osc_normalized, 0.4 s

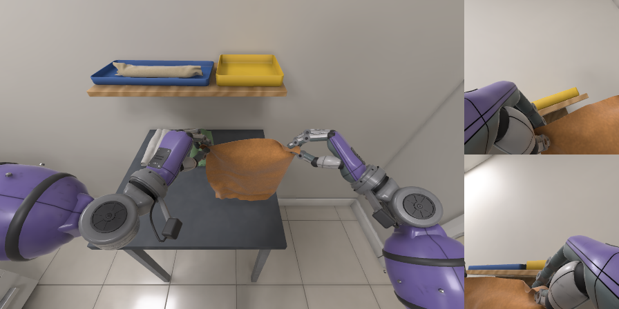R 471 -146 276, 44 81 -40, 62 6 78, 0, tips 14 46 122, 21 56 125, 4 54 124, -13 51 122. L 470 59 277, 67 -46 -58, -61 11 -78, 0, tips 15 -45 122, 20 -56 125, 4 -54 124, -12 -51 122. Base. Head 0 45. Camera 166 0 561, 71 0 -70, 0 -100 0

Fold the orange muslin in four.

[-0.173, -0.110, -0.046, 0.013, -0.126, 0.006, 0.99, 0.000, 0.000, 0.000, 0.000, 0.000, 0.000, 0.000, 0.000, 0.000, 0.000, 0.000, 0.000, -0.166, -0.097, -0.048, -0.022, -0.131, -0.008, 1.00, 0.000, 0.000, 0.000, 0.000, 0.000, 0.000, 0.000, 0.000, 0.000, 0.000, 0.000, 0.000, 0.000, 0.000, 0.000, 0.000, 0.000]
